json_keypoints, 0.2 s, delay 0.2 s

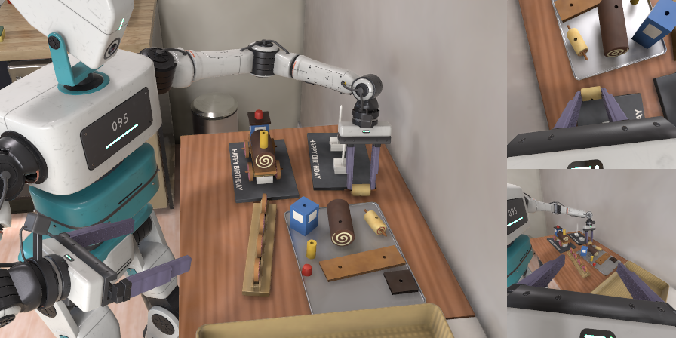R 400 -222 319, 21 91 -35, 98 -21 4, 128. L 537 434 33, 14 -25 -96, -88 -48 0, 48. Base. Camera 846 -671 929, -40 69 -60, 87 49 -2
{"right": {"points": [374.7, -331.4, 360.7, 327.9, -206.1, 316.2, 472.4, -237.3, 322.2]}, "left": {"points": [520.6, 464.6, 147.4, 506.9, 417.7, 32.6, 566.8, 450.3, 32.5]}, "base": [0.0, 0.0, 0.000]}

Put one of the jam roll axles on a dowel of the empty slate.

{"left": {"points": [520.4, 464.6, 150.4, 508.6, 418.6, 35.6, 565.1, 449.4, 35.5]}}
